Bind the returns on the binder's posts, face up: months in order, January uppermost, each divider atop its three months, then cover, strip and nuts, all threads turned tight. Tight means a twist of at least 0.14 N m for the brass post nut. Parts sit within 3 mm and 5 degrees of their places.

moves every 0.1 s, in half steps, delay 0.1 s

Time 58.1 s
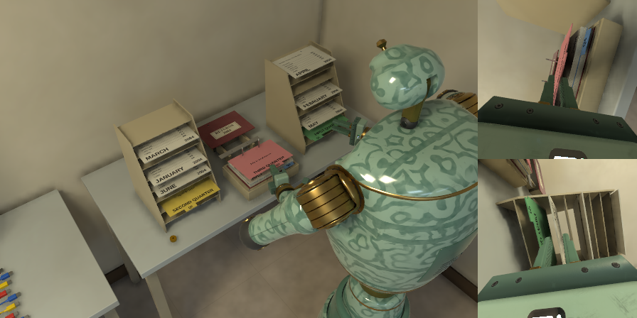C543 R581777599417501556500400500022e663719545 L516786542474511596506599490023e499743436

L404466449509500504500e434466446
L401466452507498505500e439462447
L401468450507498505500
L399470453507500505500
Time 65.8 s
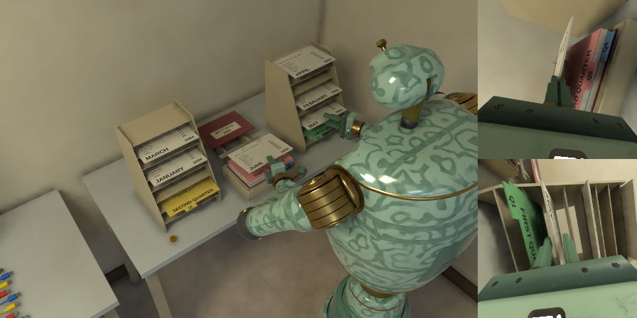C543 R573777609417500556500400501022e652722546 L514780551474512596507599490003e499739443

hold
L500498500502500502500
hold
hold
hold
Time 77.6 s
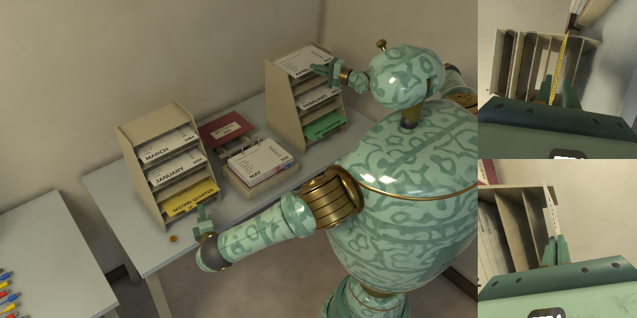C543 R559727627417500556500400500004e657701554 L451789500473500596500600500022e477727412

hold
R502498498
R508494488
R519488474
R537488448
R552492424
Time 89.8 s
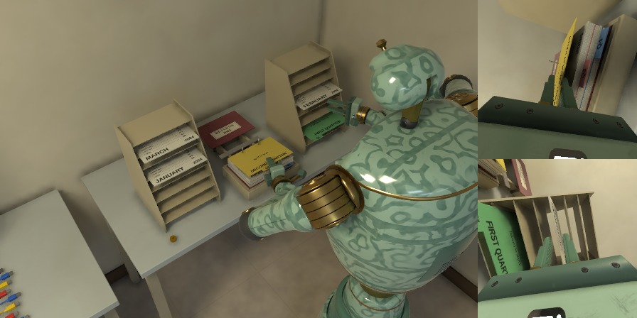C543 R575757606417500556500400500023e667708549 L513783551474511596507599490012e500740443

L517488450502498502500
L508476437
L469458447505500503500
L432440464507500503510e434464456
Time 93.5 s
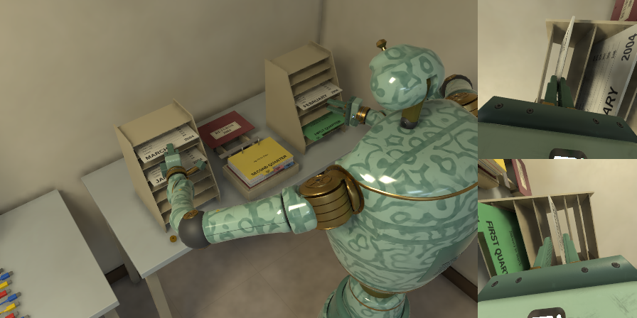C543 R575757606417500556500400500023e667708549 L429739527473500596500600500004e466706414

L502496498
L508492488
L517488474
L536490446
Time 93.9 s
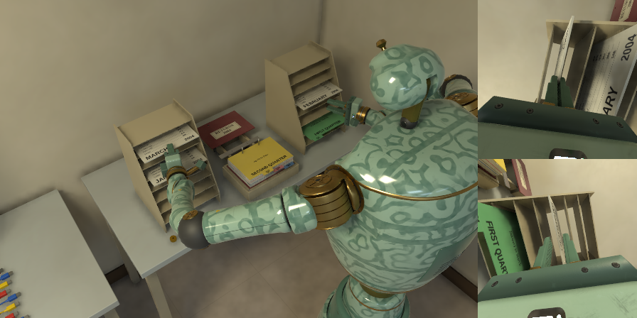C543 R575757606417500556500400501023e667708549 L430738526473500596500600500003e466706412

L554494422e499480421
L563496408
L568496409
L574498420
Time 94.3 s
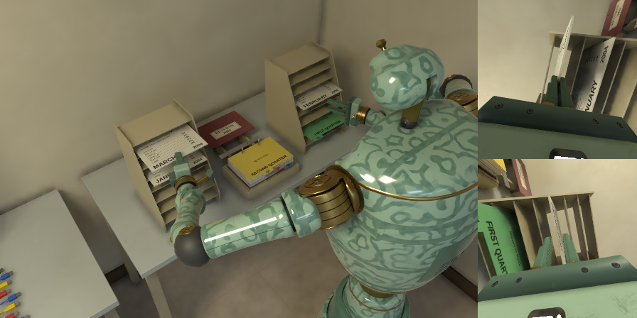C543 R575757606417500556500400500023e667708549 L439737512472500596500600500003e466702397

L584498441
L590498491500500500500
L593500539
L593502569
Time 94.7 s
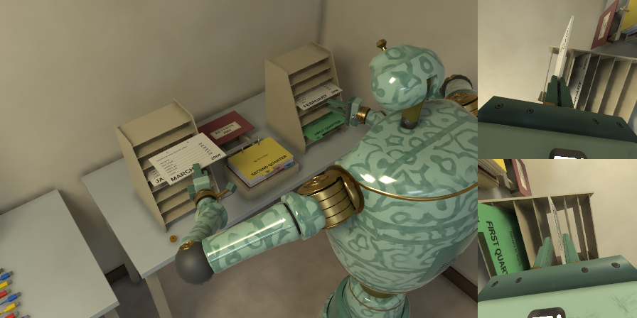C543 R575757606417500556500400500023e666708549 L454737500472500596500600500003e468700386

L590500576e497542576
L588498574
L588498573
L588502573
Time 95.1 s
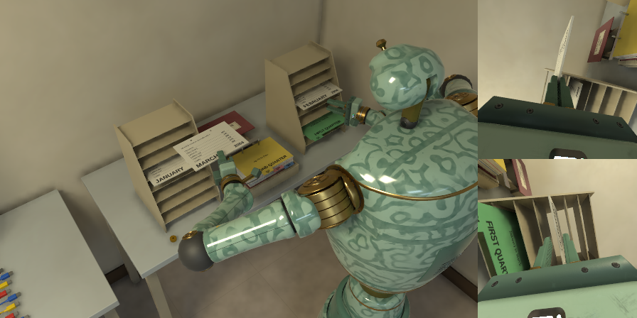C543 R575757606417500556500400500023e667708549 L475737516472500596500600500003e467709401

L588504574
L588512573498502500500
L583524569498502498500e536540591
L576546565495500497500e545540585
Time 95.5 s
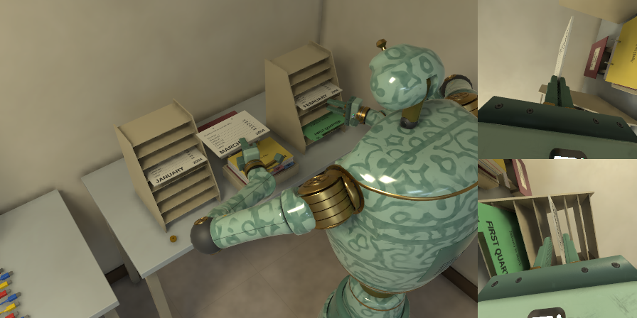C543 R575757606417500556500400501023e667708549 L493738532473500596500600500003e472719420

L567566560493500495500e553544573
L557582550493500493500e556544558
L547592540493500493500e554540546
L536588530491500496500
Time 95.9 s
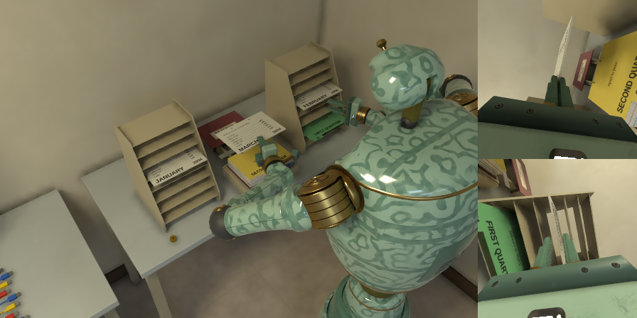C543 R575757606417500556500400501023e667708549 L507751545473505596503600496003e482728436

L527572523493502495500
L517550515495502497500
L510532508498500498500
L504516501498500498500
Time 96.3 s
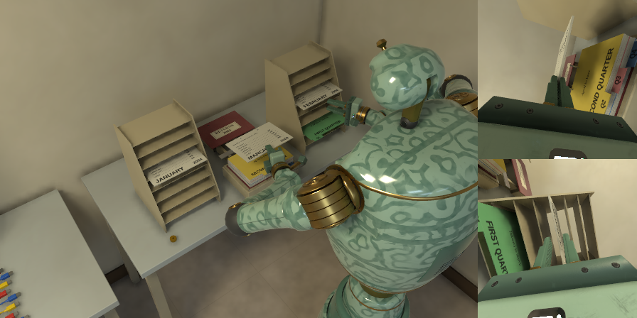C543 R575757606417500556500400501023e667708549 L513766551474510596506599491003e491734442

hold
hold
hold
R490498512 L498508498
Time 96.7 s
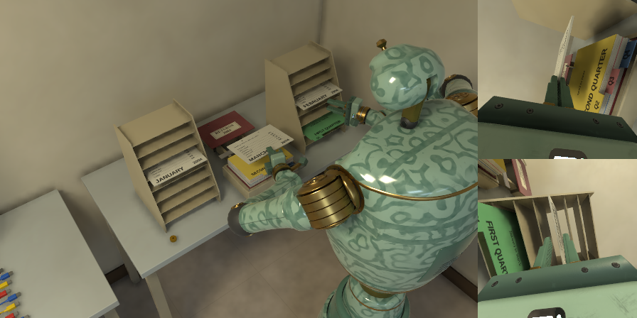C543 R575757606417500556500400500023e667708549 L513769552474511596507599490003e493734443

R481498526 L498520498
R471498538502500500500 L498532498
R468500543 L498536500
R472500536 L500536498
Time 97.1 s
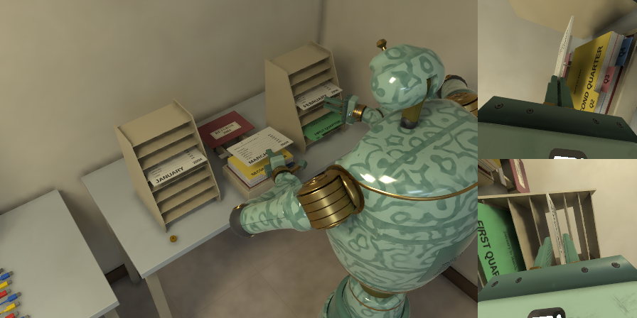C543 R572757611417500556500400500023e662709550 L513772552474511596507599490003e494736443

R484498523 L502532498
R494498511 L502522498
L500512500
L500506500
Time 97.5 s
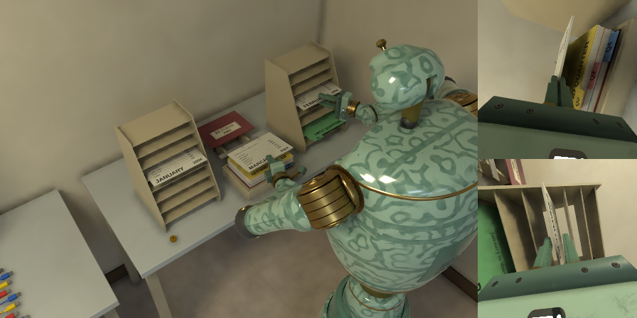C543 R567757616417500556500400500023e656710551 L513779552474511596507599490003e498738443

hold
hold
hold
R500500498500500500478 L500504498e499496506
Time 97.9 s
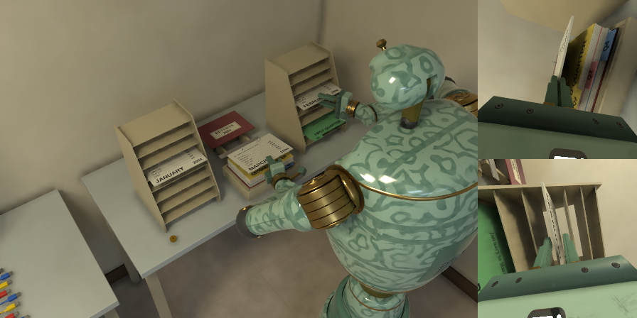C543 R567757616417500556500400500023e656710551 L513780552474512596507599490003e498738443

L500510498
R500494500 L500510500
R502490500 L500508500500500500510
L500504498
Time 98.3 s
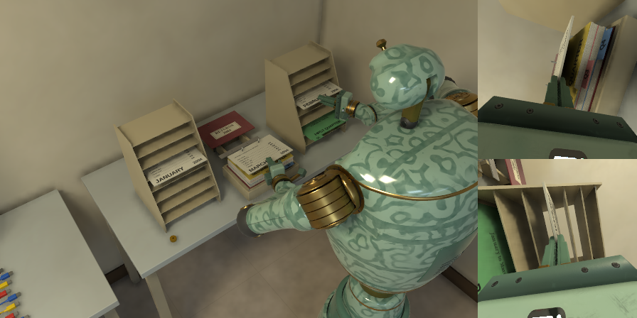C543 R567757616417500556500400500003e656710551 L513782552474511596507599490003e499738444

L500502498
hold
R502496498 L502500498
R509496486 L509498484
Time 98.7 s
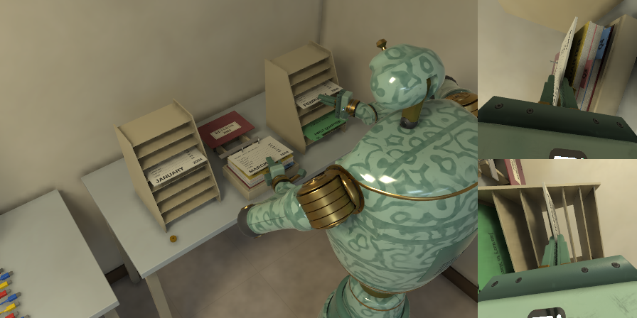C543 R567756616417500556500400500003e657710551 L513783552474511596507599490013e499738445

R522496469 L518498468
R541496441e555484487 L516492446502500502500
R556494420e571478480 L503482432504500501509
R563494408e578478472 L463472436505500503500
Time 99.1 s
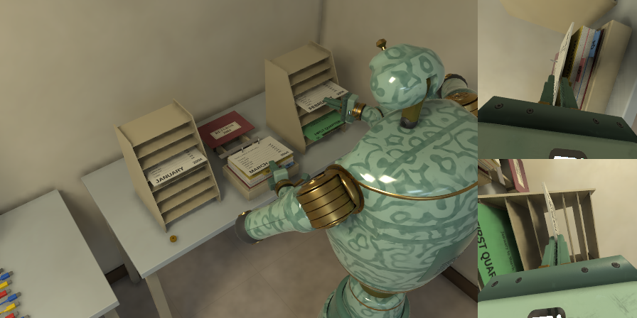C543 R574756608418500557500400500003e663708550 L516782544474511596507599491013e497740440

R563494404e573480469 L423462450507500505500
R544496400e558486472 L400456458507500505500
R517496401e535496479 L398456459507500505500
R469498412e499516494 L398458459507500505500
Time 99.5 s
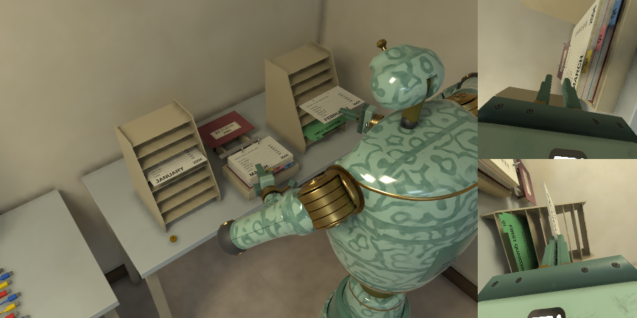C543 R584755588418501557499400500003e678704544 L500774533473507596504600494022e485735428

R425498427e463532511 L396462459507500505500
R400500436e440544518 L394466460505500503500
R399498440e434544515 L394468460505498503500
R401498442e427546512 L396470459505498503500
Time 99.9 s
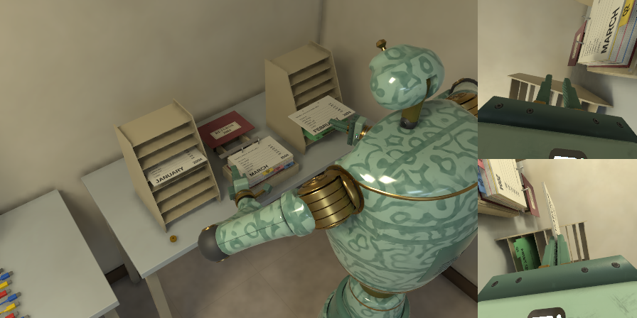C543 R569755573418500557500400500003e673709545 L479767524473503596502600498022e475725417

R401500440e422548507 L398472457
R399500440e417548502 L394476460502500502500
R397500445e412546497 L397478461
R396508449498500500500e407544492 L408484465
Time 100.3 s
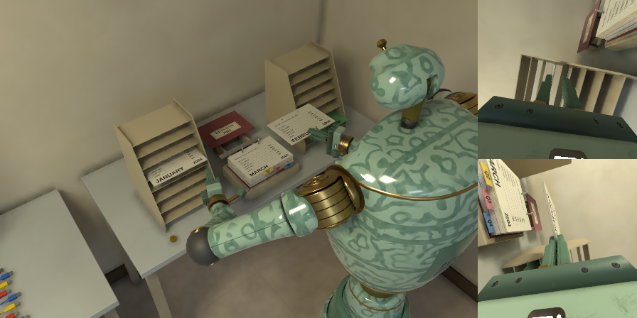C543 R548756561418500557500400500003e657719547 L457761515473500596500600500022e470715408

R395516455496498499500 L425486470
R396526467493498495500 L449492477
R400536479493500493500 L469494488
R412538489490500492500 L485496495
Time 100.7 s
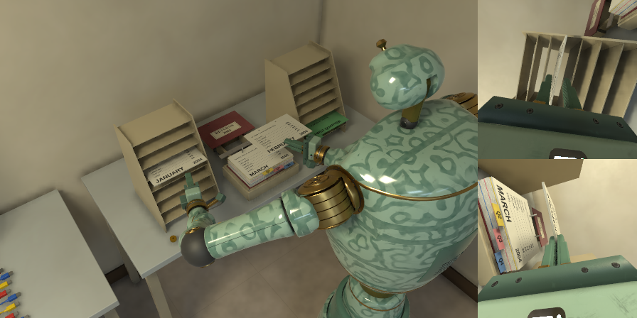C543 R529759553417503556498400503003e637728544 L444759510473500596500600500022e468710404

R428538496490500492500
R451528501493500495500
R472516501495500497500
R490506502
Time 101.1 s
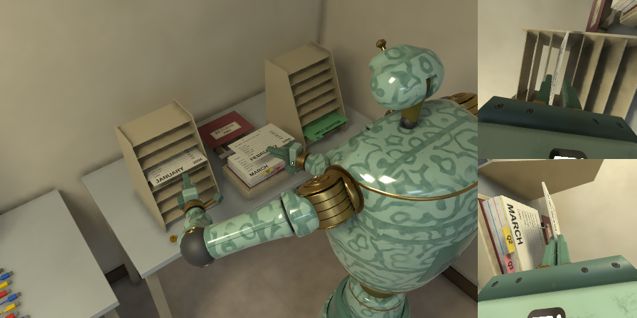C543 R512767552418511556494401509003e621731539 L442759509473500596500600500022e468710404

R498502500
hold
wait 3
R502498502
hold
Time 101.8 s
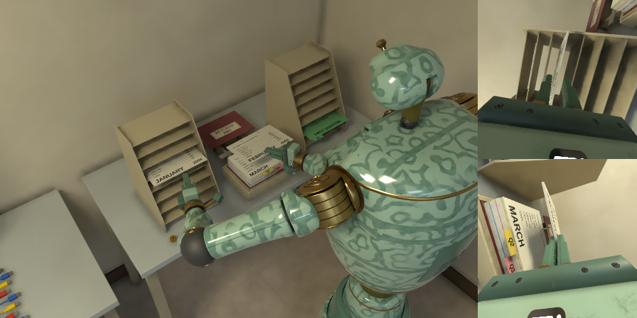C543 R511768552418512556493401510003e620731538 L442759509473500596500600500022e468710404

hold
hold
R502508500 L492500512
R500520498 L483500526
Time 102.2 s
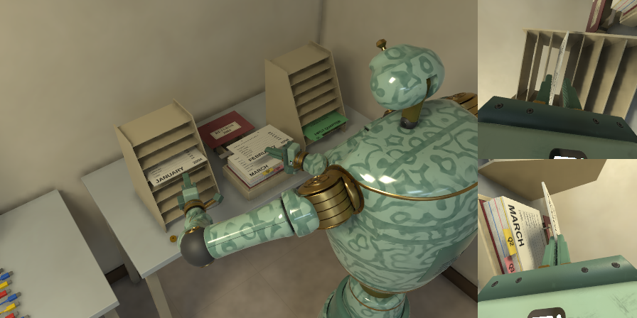C543 R512768552418512556493401510003e620731538 L442759509473500596500600500022e468710404

R500532498 L473500540
R500536498 L470498545
R502534498500502500500 L477498537
R502528498 L484498523500500500500
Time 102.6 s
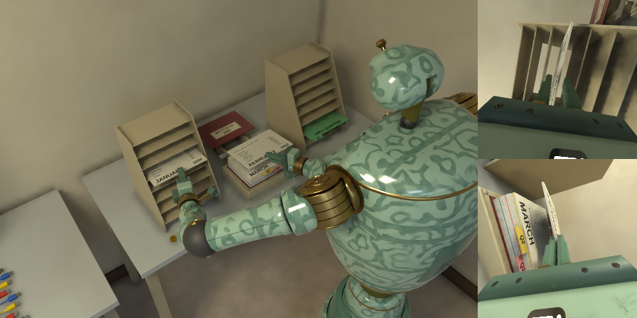C543 R511775552418512556493401510003e618733536 L436759518473500596500600500022e468712411

R500520498 L492498510
R500514498
R502508500
hold
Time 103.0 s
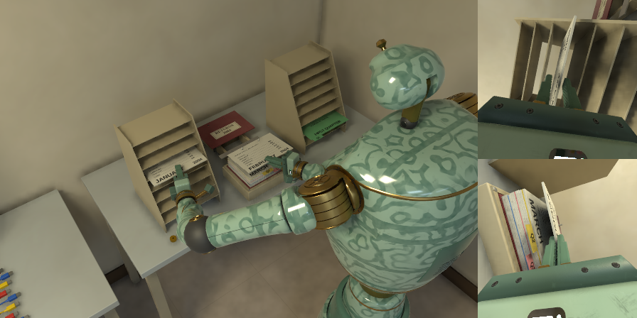C543 R511779552418512557493401510003e617735533 L434759520473500596500600500022e468712415

hold
hold
R500500500 L502500500500500500478
R500504500 L502498500
R500506498 L500494500
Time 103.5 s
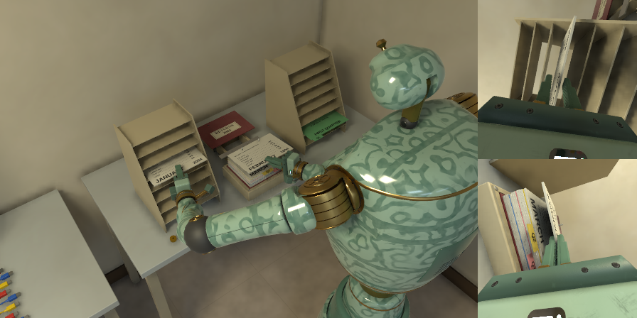C543 R512779552418512557493401510003e617735533 L434759520473500596500600500014e468712415

R502506498500500500510 L500490500
hold
L502494498
hold
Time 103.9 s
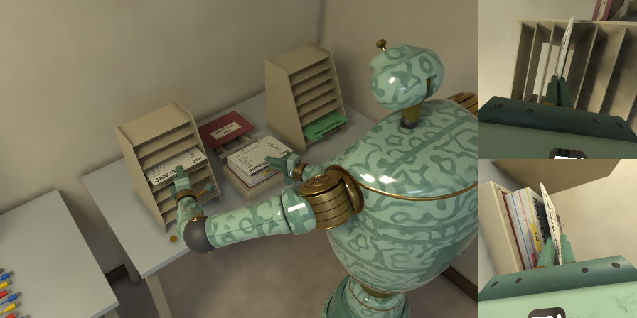C543 R512781552418512557493401510013e616736532 L434758520473501596500600500003e468712414

R502500498 L502498498
R509500486 L509498486e496494491
R521498473 L522498469502500502500e495490473
R544498463502500502500 L540496443
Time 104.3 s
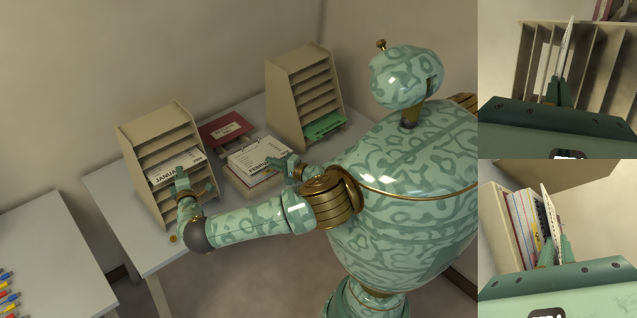C543 R512781551418512557493401510013e617736532 L435758519473501596501600500003e468711413

R564502465502500502509 L556496420
R581506496505498503500e564498516 L563496408
R590510535505498505500e568486525 L570496409
R593512559507500507500e568482525 L577496426
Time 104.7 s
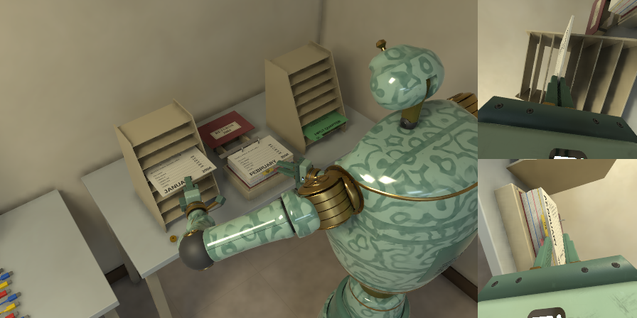C543 R524781546418510556493401508022e628738534 L445757504472500596500600500003e467708399

R592514565507500505500 L588498450
R590512566505500505500 L591498498
R591510568505500503500 L592498545
R589510570505500503500 L592500574500500500500
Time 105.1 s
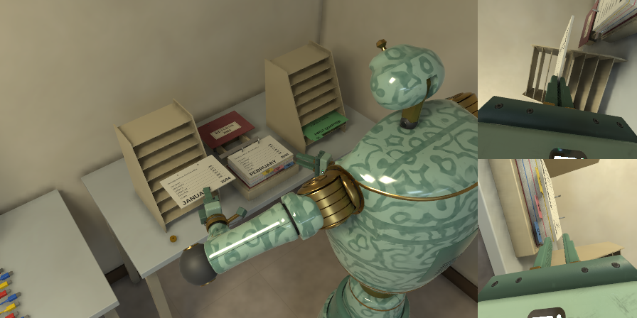C543 R543784559418505556497400504022e642734539 L463757494472500596500600500003e469707390

R586510573505500503500 L591500578e509546566
R585510571 L590500574e512544571
R583508571502500502500 L588498574500502500500
R582506574 L588500574
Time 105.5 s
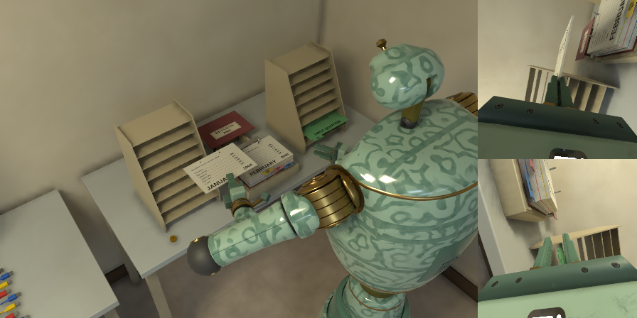C543 R562786574417501556499400501022e652729541 L481757510472500596500600500003e471717403

R578506574 L586502575
R568504568 L583508580498500498500
R555502554 L577514583495500497500e542538590
R538502537 L568524587493500495500e544528591
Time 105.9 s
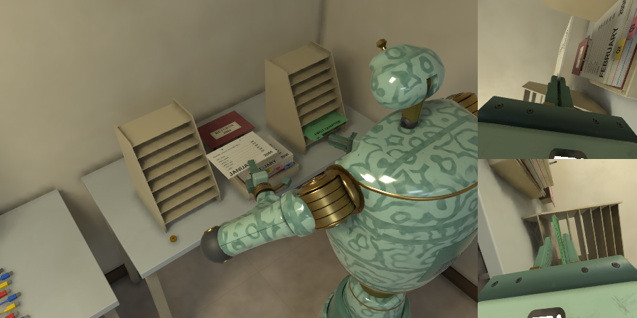C543 R578787589417501556500400501022e658726542 L499758526473500596500600500003e478728419

R523502522 L556532589493502493500
R510500510 L542536579490502492500
L529532566491500494500
L517524546493500495500
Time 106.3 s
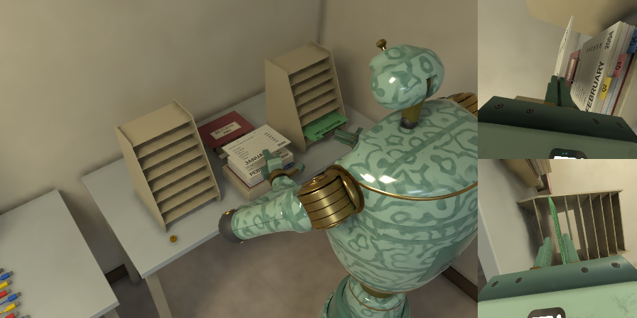C543 R583788595417501556500400501022e659725542 L511765545473507596505600494003e488733437

L509516527495500497500
L502508510
hold
L500498500
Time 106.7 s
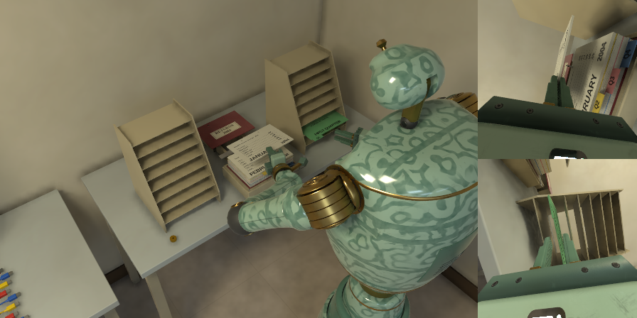C543 R583788595417501556500400500022e659725542 L513769552473511596507599491003e492734443

hold
hold
hold
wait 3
R490500512 L499510496
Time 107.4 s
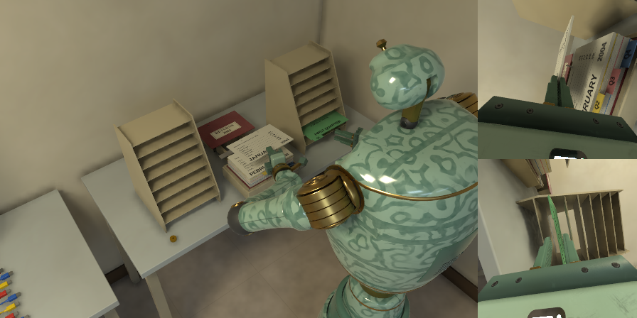C543 R583788595417501556500400500022e659725542 L513769552473511596507599491003e492734443

R481500528 L499520496
R471500540e454508507 L499530496
R470500547e448508506 L500536498
R473498540 L500536498
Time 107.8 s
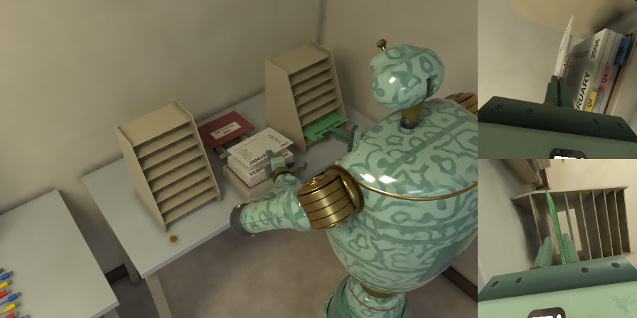C543 R579788601417500556500400500022e653726543 L513773551473511596507599491003e494735443

R483498526 L500532498
R492498512 L500522498
L500514500
L500506500500500500500
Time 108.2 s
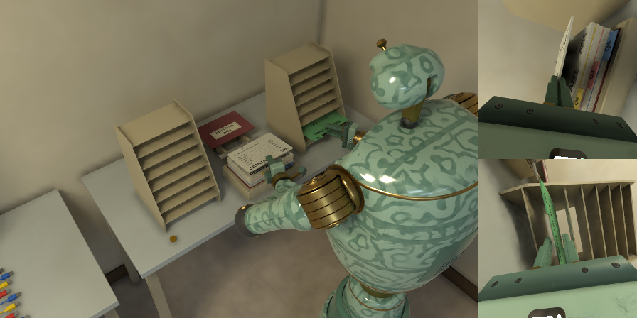C543 R576788606417500556500400500022e647728543 L513780551473511596507599491003e497737444

hold
hold
R500498498502500500478 L500502498
L500504500
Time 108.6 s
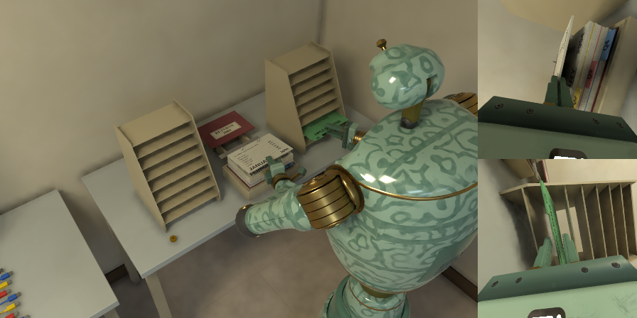C543 R576788606417501556500400500020e647728543 L513780551473511596507599490003e498738444

R500494500
R502490500 L502500500500500500510
hold
L500498498
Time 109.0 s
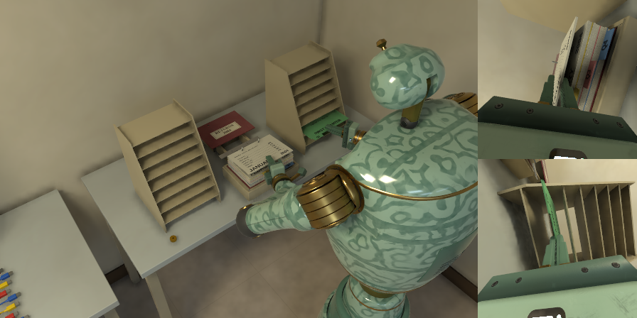C543 R576786606417500556499400500001e647727544 L513781551474511596507599490013e498738444

hold
R499498496 L501498496
R509498486 L509498486e495500495
R521498469 L519498470e491504485
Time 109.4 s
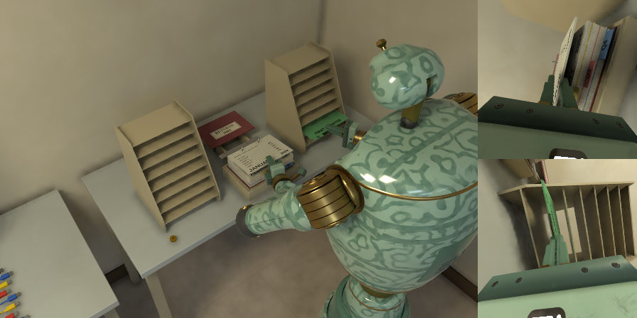C543 R576786605417500556499400500001e648727544 L513781551474511596507599490013e498738444

R540498443 L524494446e483508467
R554496422500500502500 L518488425502500502500e475506448
R564494410 L484476418e457494435
R563494404 L448464421505500503509e441478426
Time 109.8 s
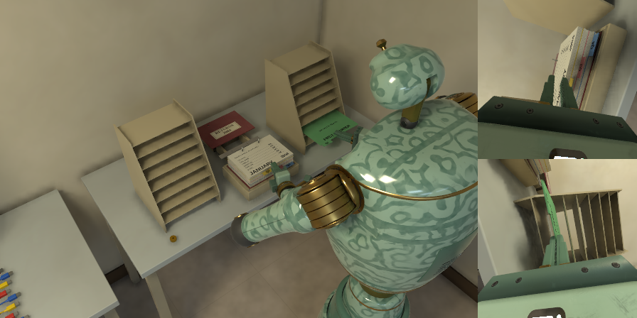C543 R583786595418500557499400500001e659724543 L517780541474511596507599491013e494739437

R546492401 L428460424507500503500e436466423
R523488398 L424458423507500505500e440458422
R478482409 L424456423e444452421
R438476421 L424456423505500503500e450448420
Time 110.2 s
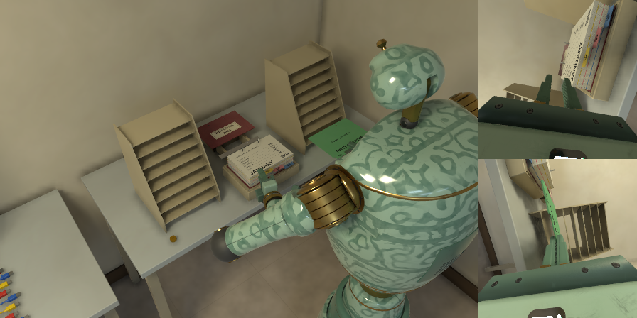C543 R593785573418501557499400500001e671721540 L503771522474507596504600494022e482732421

R413474431 L424456423507500503500e458444421
R406474435 L424456423507498505500
R405474439 L424456425507498505500
R405474441e445528503 L427458427
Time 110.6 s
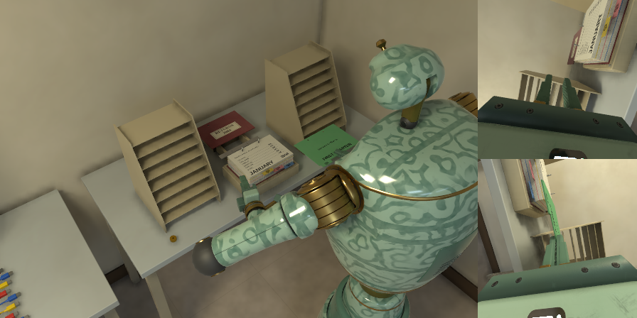C543 R577780560418500557500400500001e667725539 L490763508473504596503600496022e473721404

R402474448 L434464435505500503500
R399476453498500500500 L446470445505500503500
R398478457 L464478462
R397478463498498498500 L479486478502500502500
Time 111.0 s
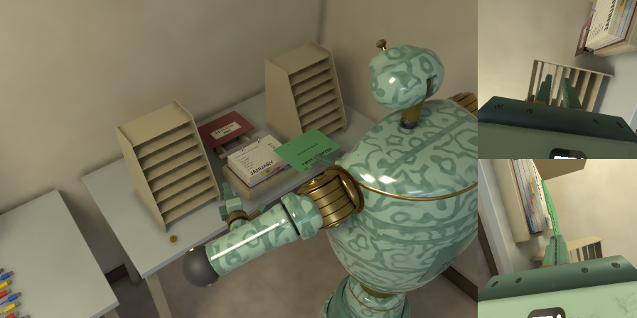C543 R554775547418501557500400501001e655731539 L475755493473501596501600499022e470709390

R394480478497498496500 L490494490
R391480497495500497500e413504501
R393482515493500495500
R400482530491500494500
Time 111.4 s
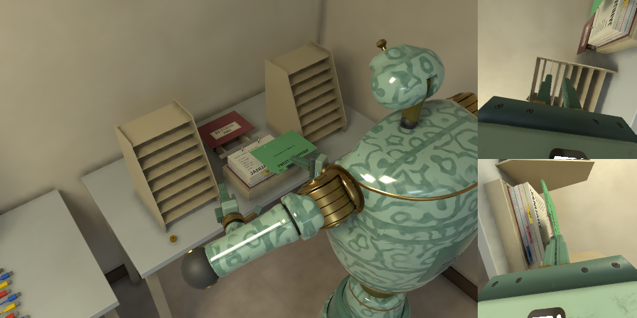C543 R534771544418503557498400503001e638735537 L473754491473500596500600500022e470707387

R413484535491500494500
R429488534493498495500
R452492526495498495500
R472494516
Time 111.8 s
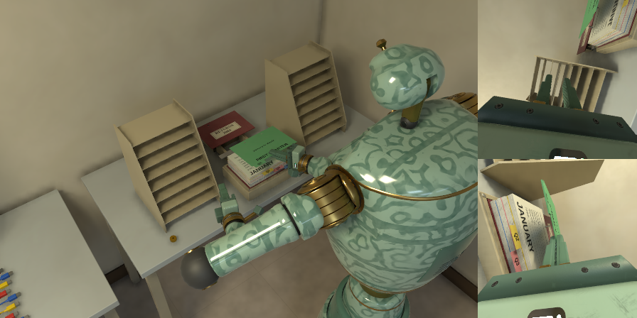C543 R514768551418510556494401509001e623732538 L473754491473500596500600500022e470707387

R489496506
hold
hold
R502500502
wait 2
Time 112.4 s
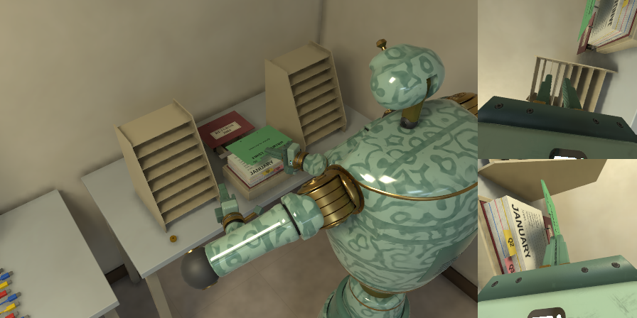C543 R511768552418511555493401510001e620731538 L473754491473500596500600500022e470707387

hold
R502500502
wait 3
R502508500
R504520499
